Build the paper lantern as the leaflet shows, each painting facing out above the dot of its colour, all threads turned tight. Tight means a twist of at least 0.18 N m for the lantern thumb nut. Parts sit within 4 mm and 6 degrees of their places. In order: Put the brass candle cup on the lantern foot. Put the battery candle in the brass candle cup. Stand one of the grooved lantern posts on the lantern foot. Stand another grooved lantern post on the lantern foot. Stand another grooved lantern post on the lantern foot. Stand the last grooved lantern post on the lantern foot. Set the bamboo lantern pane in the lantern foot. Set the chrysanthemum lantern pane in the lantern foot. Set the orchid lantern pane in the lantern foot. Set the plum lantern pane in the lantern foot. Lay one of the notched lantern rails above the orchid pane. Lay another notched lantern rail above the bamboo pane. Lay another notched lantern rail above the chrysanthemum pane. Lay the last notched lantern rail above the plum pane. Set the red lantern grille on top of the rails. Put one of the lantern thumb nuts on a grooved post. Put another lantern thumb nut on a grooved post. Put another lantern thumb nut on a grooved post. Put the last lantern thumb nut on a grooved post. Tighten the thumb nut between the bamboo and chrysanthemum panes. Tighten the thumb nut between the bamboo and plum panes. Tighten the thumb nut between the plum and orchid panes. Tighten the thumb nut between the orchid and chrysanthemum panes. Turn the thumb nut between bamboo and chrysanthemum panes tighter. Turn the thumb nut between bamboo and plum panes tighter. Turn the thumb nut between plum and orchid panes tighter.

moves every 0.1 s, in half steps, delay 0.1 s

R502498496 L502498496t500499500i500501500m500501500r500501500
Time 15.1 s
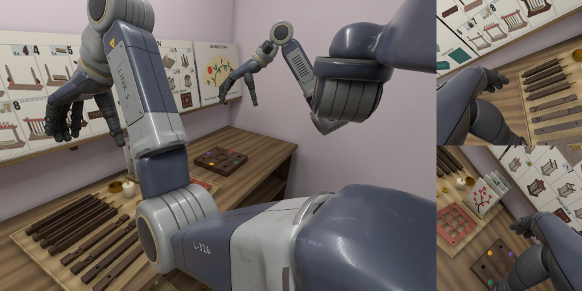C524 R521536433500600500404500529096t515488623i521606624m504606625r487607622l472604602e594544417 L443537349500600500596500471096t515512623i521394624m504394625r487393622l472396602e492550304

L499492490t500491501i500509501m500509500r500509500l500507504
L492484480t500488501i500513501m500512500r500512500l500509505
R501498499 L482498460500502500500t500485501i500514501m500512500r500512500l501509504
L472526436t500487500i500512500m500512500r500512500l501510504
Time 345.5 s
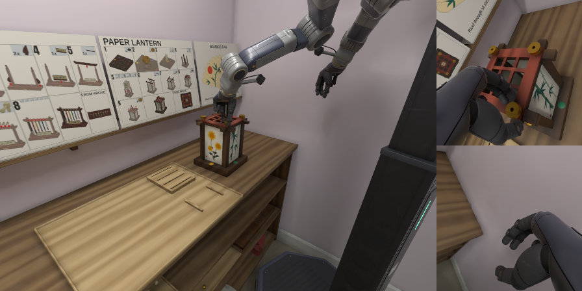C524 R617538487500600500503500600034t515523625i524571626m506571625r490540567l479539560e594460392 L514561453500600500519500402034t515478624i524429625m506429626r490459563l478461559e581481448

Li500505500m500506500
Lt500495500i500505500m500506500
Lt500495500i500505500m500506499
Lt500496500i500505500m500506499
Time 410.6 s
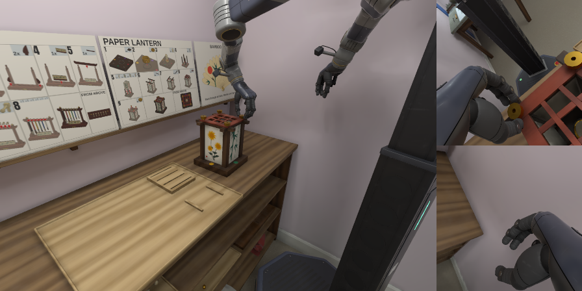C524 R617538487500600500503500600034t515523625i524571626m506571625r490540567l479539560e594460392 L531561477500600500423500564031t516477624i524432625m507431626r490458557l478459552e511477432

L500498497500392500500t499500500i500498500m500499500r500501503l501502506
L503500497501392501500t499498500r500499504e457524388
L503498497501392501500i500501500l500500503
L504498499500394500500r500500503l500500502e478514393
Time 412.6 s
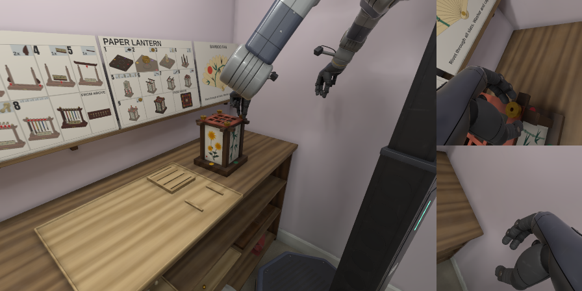C524 R617538487500600500503500600034t515523625i524571626m506571625r490540567l479539560e594460392 L531561477501600500518499402034t515478624i524429625m507428625r490460566l478461559e519508375

hold
Lt500496500i500505500m500505500
Lt500497500i500505500m500505500
Lt500497500i500505500m500505500
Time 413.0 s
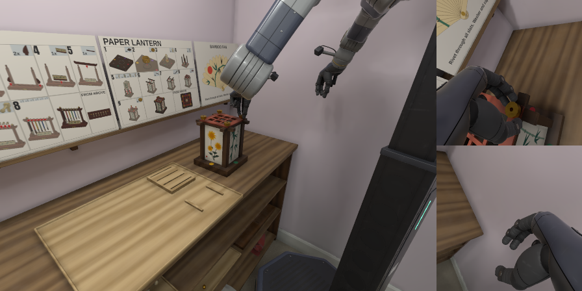C524 R617538487500600500503500600034t515523625i524571626m506571625r490540567l479539560e594460392 L531561477500600499518499402025t515474624i524434625m507434625r490460566l478461559e519507375

Lt500497500i500505500m500501500
Lt500499500i500505500
Lt500496499i499502499m499503499
Lt501489497i499505498m499507498r500499498l501500498
Lr500500497
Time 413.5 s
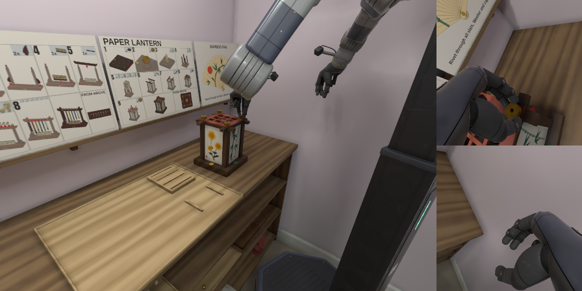C524 R617538487500600500503500600034t515523625i524571626m506571625r490540567l479539560e594460392 L531561477500600499518499402020t515472624i524438626m506436625r490460566l478461559e519507375

L503500500501510501500t501488497i499506498m500506498r500500497l501500497
L503500500501526501500t501488497m500506497r500500497
L504500499500544500500t501487496i499507498m500507497r500500497l500500498
L504500499499558499500r500500497l500500498
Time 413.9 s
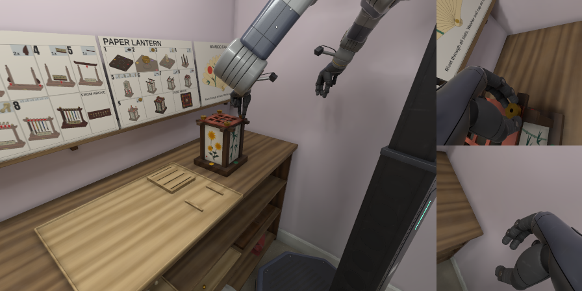C524 R617538487500600500503500600034t515523625i524571626m506571625r490540567l479539560e594460392 L531561477500600500504500400018t515471624i524439625m506438625r490460562l479460556e516505375

L501500499499566499500t500486496r500500497l500499498
L501500499500568500500t501483495i498508497m500508497l500499498
L500500500500568500500t501481494i498509497m500509496r500499498l500499498
L503500500500568500500r500499498l500499498
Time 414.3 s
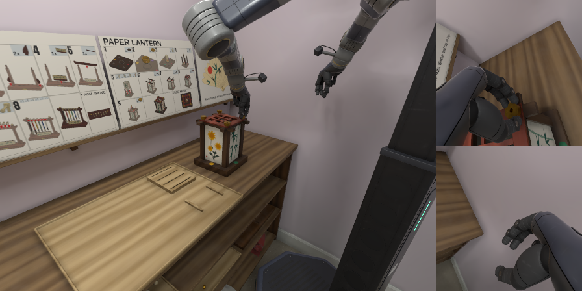C524 R617538487500600500503500600034t515523625i524571626m506571625r490540567l479539560e594461392 L531561477499600499456499410017t515471624i524439625m506438625r490460559l479459553e498487383

L504500499501572499500
L503500497500584497500m499509497r499499499l500499499
L504500499499596499500
L506500500500604500500e517490601
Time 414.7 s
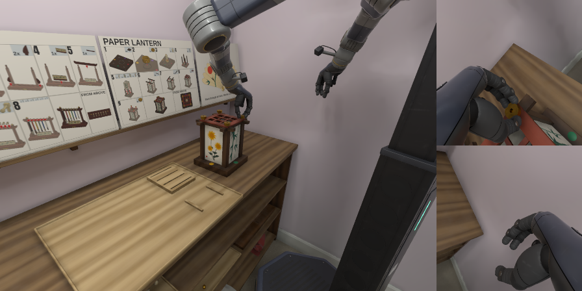C524 R617538486500600500503500600034t515523625i524571626m506571625r490540567l479539560e594461392 L531561477500600499414499450017t515471624i524439625m506438625r490459557l478458551e497484393

L504500502501608499500r500499499
L503498500500610500500
L504498499500610500500e547472617
L504500499499610501500
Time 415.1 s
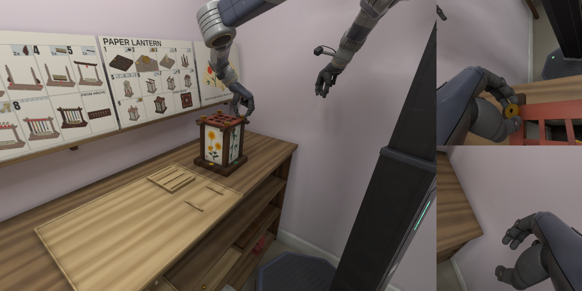C524 R617538487500600500503500600034t515523625i524571626m506571625r490540567l479539560e594461392 L531561477500600500404500528017t515471624i524439625m506438625r490458556l478458551e502481416

L504500499499610501500
L504498499500612500500t500482494r500499500e560480578
L504498499501604501500
L503498500500564503500
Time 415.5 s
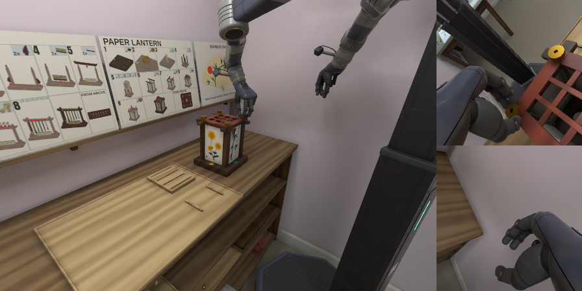C524 R617538487500600500503500600034t515523625i524571626m506571625r490540567l479539560e594460392 L531561477501600500455500589017t516470624i524439625m506438625r490457556l478458551e514476436

L501498499499524501500
hold
L503500497t499482495
Lt499489497i499506498m500506497
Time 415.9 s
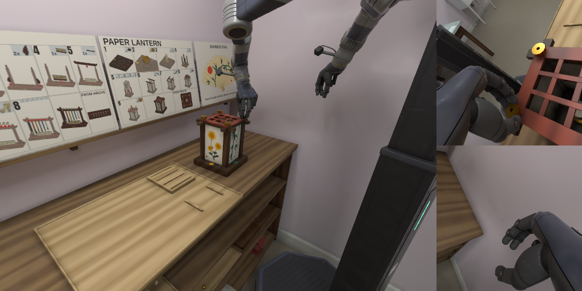C524 R617538487500600500503500600034t515523625i524571626m506571625r490540567l479539560e594460392 L531561477501600499473501596017t516470624i524439625m506438625r490457556l478458551e518475439

Lt500496499i500502499m500502499
L501498499501496501500t500501500i500499500m500499500
L501498499501486501500t500502500i500498500m500498500
L501500499500472500500t500503500i500497500m500497500
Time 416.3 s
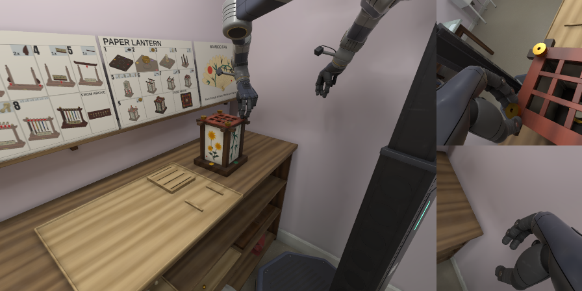C524 R617538487500600500503500600034t515523625i524571626m506571625r490540567l479539560e594460392 L531561477500600500471500596020t515472624i524438625m506436626r490457556l478458551e517475439

L503500497500440500500t500503500i500496500m500496500e478506479
L503500497500410500500t500506500i500493500m500493500r500502503l501502502
L500498497500396500500i500494500r500503504l500501503
L500498497500392500500t500502500r500502506l500502505e443522414
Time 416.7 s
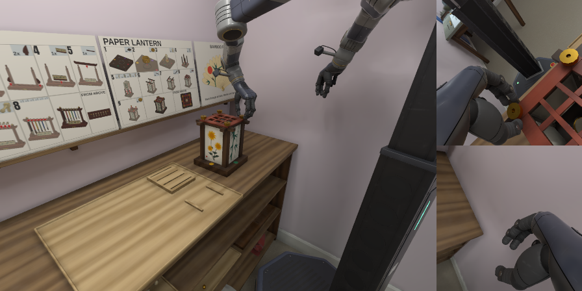C524 R617538487500600500503500600034t515523625i524571626m506571625r490540567l479539560e594460392 L531561477500600500427500569031t515477624i524432625m506430625r490458558l478459552e512477433

L500498497500392500500
L502500496500394500500e455524392
L501498499501392501500r500500502l501500502
L504498499501394501500r500500502e476518391
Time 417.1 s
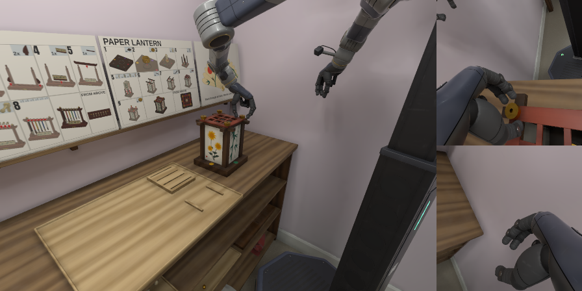C524 R617538487500600500503500600034t515523625i524571626m506571625r490540567l479539560e594461392 L531561477500600499400500494034t515478624i524429625m506428625r490460563l478461557e501482412

L504498499500400500500m501500500r500500502l500500502
L503500500500406500500r500500502l500500502e488500424
L504500499500416500500
L504498499500426500500e507516448
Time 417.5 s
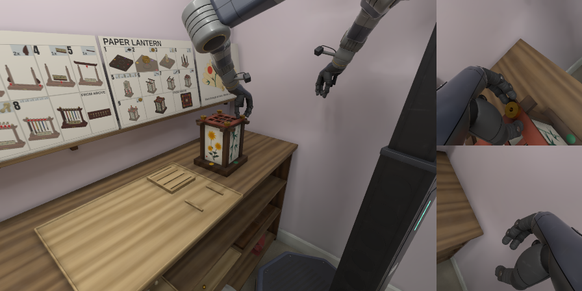C524 R617538486500600500503500600034t515523625i524571626m506571625r490540567l479539560e594461392 L531561477500600499430499428034t515478624i524429625m507428625r490460565l478461559e496484392

L504498499500432500500e535554444
L506498500501432501500e555572444
L504498499501430501500
L503498500500426500500
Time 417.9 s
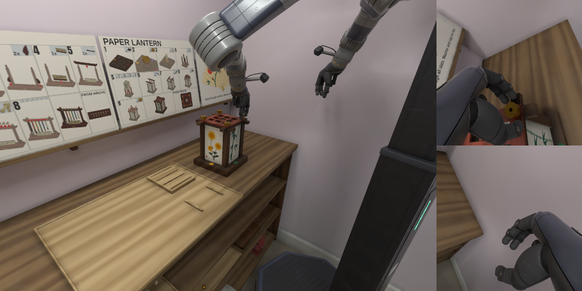C524 R617538487500600500503500600034t515523625i524571626m506571625r490540567l479539560e594461392 L531561477500600500476500403034t515478624i524429625m507428625r490460566l478461560e502493380

L500500500499442501500
L500500500500472503500
L501502499499492501500
hold
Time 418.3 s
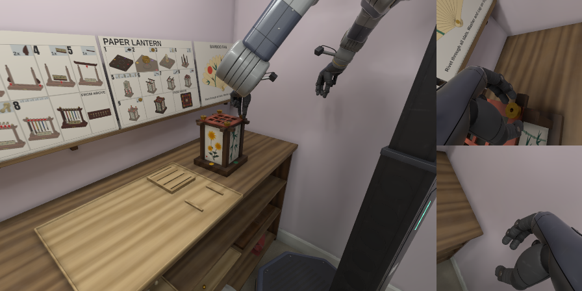C524 R617538487500600500503500600034t515523625i524571626m506571625r490540567l479539560e594460392 L531561477500600500509500400034t515478624i524429625m507428625r490460566l478461560e517506374

L501500499
Lt500496501i500504501m500505500
hold
Lt500496500i500505500m500506500
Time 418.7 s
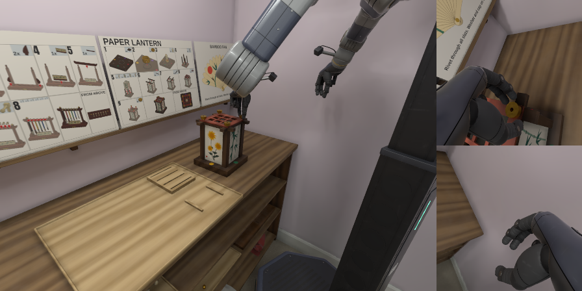C524 R617538487500600500503500600034t515523625i524571626m506571625r490540567l479539560e594460392 L531561477501600500509500400030t515476624i524431626m507431626r490460566l478461560e517506375

Lt500494500i500508500m500506500
Lm500506500
Lt500495500i500507500m500500499
Lt500495498i499503498m499503498
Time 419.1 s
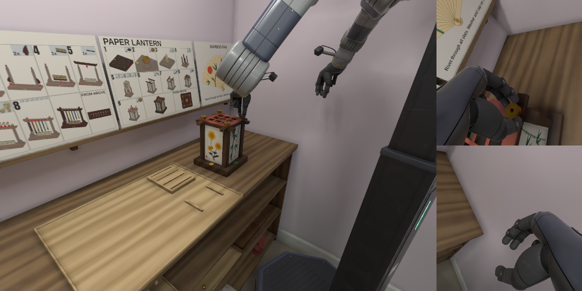C524 R617538487500600500503500600034t515523625i524571626m506571625r490540567l479539560e594460392 L531561477501600500509500400020t515472625i525438627m507436626r490460566l478461560e517506375

Lt501487496i498506497m499506497r500500498l501500498
Lt502482494i498509496m499509497r500500497
Lt501486496i499508498m500507498r500500497l501500497
L503498500501508501500t501487496m500506498r500500497
L504498499501524501500r500500497l500500498
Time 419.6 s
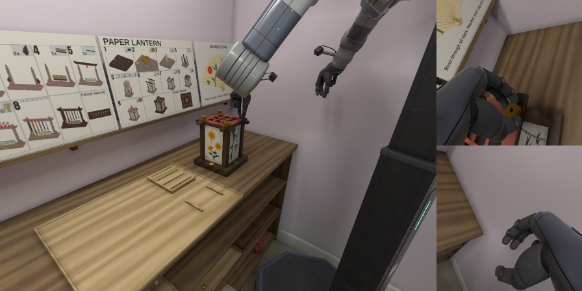C524 R617538487500600500503500600034t515523625i524571626m506571625r490540567l479539560e594460392 L531561477501600500509500400018t515470624i524438626m506437625r490460563l479461557e516505375

L504500499500542500500r500500497l500500498
L504500499499558499500
L504500499499568499500t501486496m500507498r500499497l500499498
L503500500500570500500t501485495i498508497m500507497l500499498
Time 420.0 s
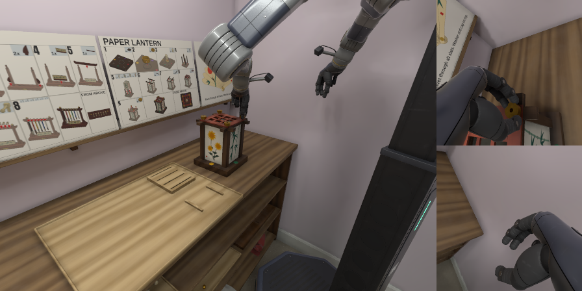C524 R617538486500600500503500600034t515523625i524571626m506571625r490540567l479539560e594460392 L531561477500600500480500402017t516470624i525439626m506437625r490460560l479460555e505496378

L501500501500568500500t500483495i498509497m500508497r500499498l500499498e473462544
L503500500500570500500t500482494m500508497r500499498l500499498
L506498497500580500500i498509497
L506498497499594499500r499499499
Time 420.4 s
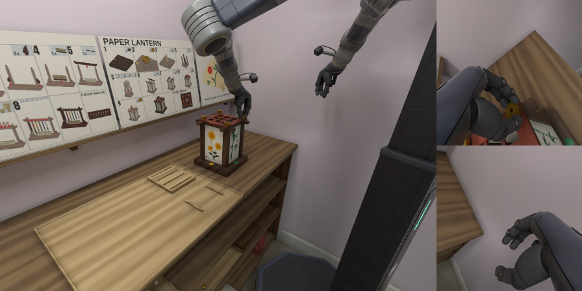C524 R617538487500600500503500600034t515523625i524571626m506571625r490540567l479539560e594461392 L531561477499600499433499426016t516470624i524439625m506438625r490459557l478459552e497486389

L504500499500602497500r499499499e513488597
L503498500501606499500
L503498500500606500500
L506498500500604500500e539474614
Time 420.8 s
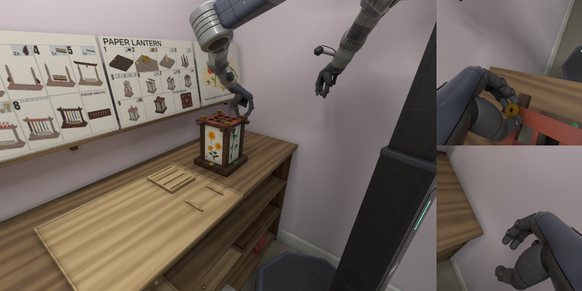C524 R617538487500600500503500600034t515523625i524571626m506571625r490540567l479539560e594460392 L531561477500600500400500491016t516470624i524439625m506438625r490458556l478459551e500483408

L507498499500604500500
L504498499500604500500
L504498499500604500500t498482494r500499500e559478582
L504498499501604501500
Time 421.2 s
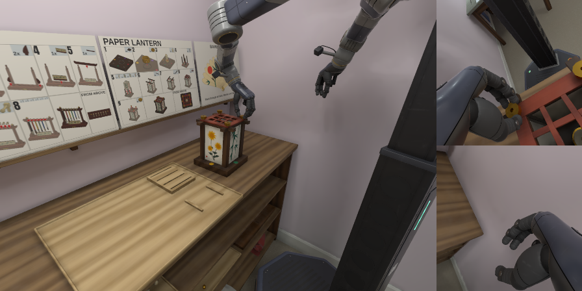C524 R617538487500600500503500600034t515523625i524571626m506571625r490540567l479539560e594460392 L531561477501600500423501564016t517470624i524439625m506438625r490458556l478459551e510479429

L503498500500578503500
L504498499500536503500
hold
L501498499
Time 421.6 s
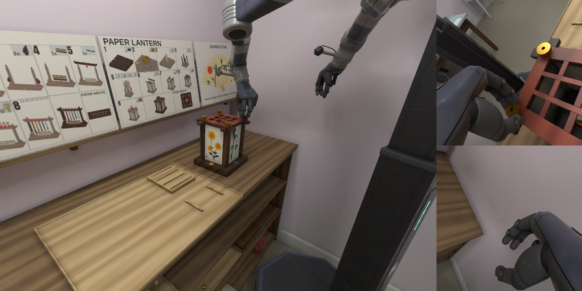C524 R617538487500600500503500600034t515523625i524571626m506571625r490540567l479539560e594460392 L531561477500600500467501594016t516470624i524439626m506438625r490457556l478459551e517476438

Lt498484495
Lt499492498i499505499m500504499
L503498497500498500500t501500500i500499500m500499500
L503498497500492500500t500502500i500498500m500498500
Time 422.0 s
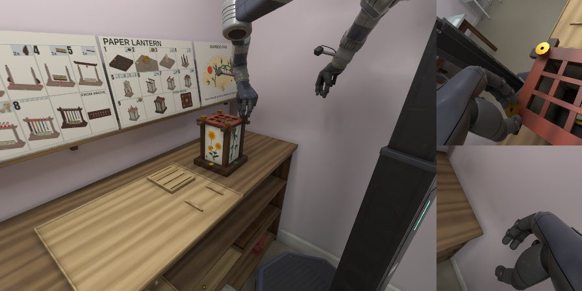C524 R617538487500600500503500600034t515523625i524571626m506571625r490540567l479539560e594460392 L531561477500600500467500594017t516470624i525439626m506437625r490457556l478459551e517476438

L501500499500482500500t500502500i500497500m500497500
L501500499501454501500t500503500i500497500m500497500e482504484
L503500497501420501500t499506500i500491500m500494500r500501502l500501502
L502500496500400500500t499507500i499493500r500503504l501503503e449518435
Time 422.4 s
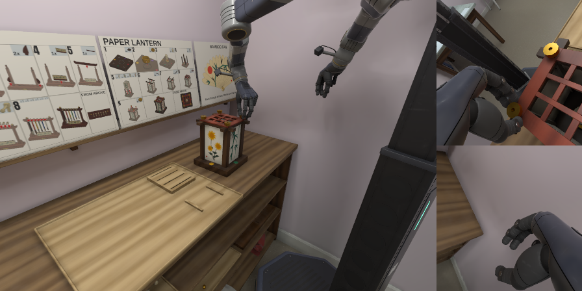C524 R617538487500600500503500600034t515523625i524571626m506571625r490540567l479539560e594460392 L531561478500600500451500587024t516473624i525435626m506434626r490457556l478459551e515476436

L500498497500394500500t499505500r500502506l501502505
L500498497500394500500t499501501m501498500r500500504e448524404
L500498497500394500500r500500503l500500503
L501498499500394500500t500498500r500500502e467526390
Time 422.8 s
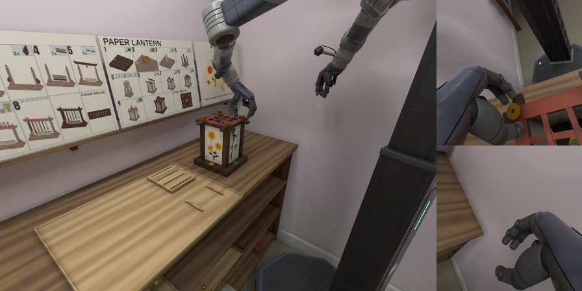C524 R617538487500600500503500600034t515523625i524571626m506571625r490540567l479539560e594461392 L531561477500600499404500527036t515480624i524428626m506429625r490459562l479461556e504481419

L504498499501394501500r500500502l500500502
L504500499501400501500r500500502e485514400
L503498500501408501500r500500502l501500502
L501498499500414500500
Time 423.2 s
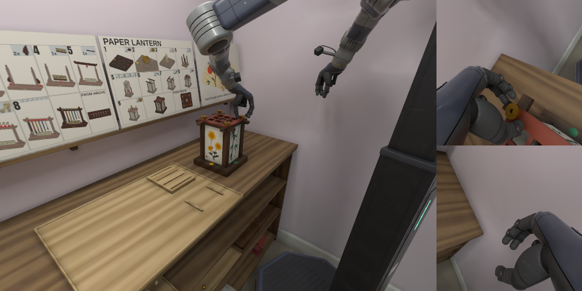C524 R617538487500600500503500600034t515523625i524571626m506571625r490540567l479539560e594460392 L531561477499600499413499451034t515478624i524428626m507428626r490459564l478461559e498485396

L504500499501422499500e510518442
L506500500501428499500e522532450
L507498499500428500500
L504498499499426501500
